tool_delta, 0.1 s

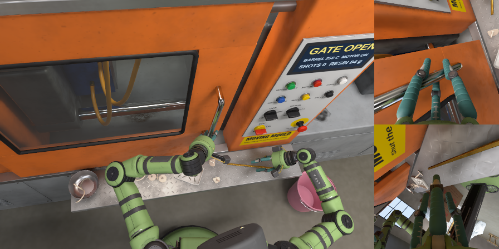R 439 1235 438, -68 73 7, 73 68 -8, 46. L 185 993 465, 41 56 72, 20 72 -67, 30. Camera 1332, 8 89 45, 100 -9 0

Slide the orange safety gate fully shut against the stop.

R502505499501500500500 L557506535498503504490
